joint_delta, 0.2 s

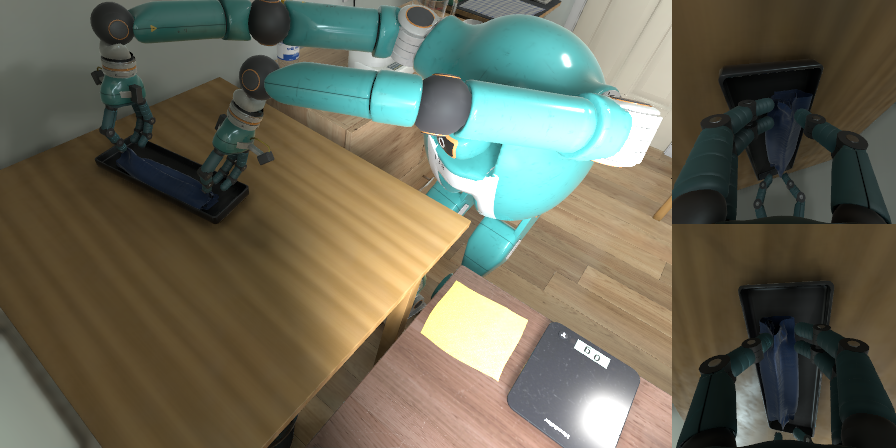R joints 109 63 -66 33 -89 87 -26, 692 -456 52, 19 6 -98, -92 -34 -20, 23, tips 0 -21 145, 12 20 146, -12 19 147. L joints 136 -1 -97 35 -80 65 85, 614 -238 49, 43 -16 -89, 87 34 36, 22, tips 0 20 146, 12 -19 147, -12 -19 146. Torso joints 378. Base. Camera 864 375 622, -47 -49 -73, -76 64 6

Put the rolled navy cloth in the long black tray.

R526493497459495520474506t500497500i500503500m500503500 L522526505543505516517507t500504500i500496500m500496500 B500500500
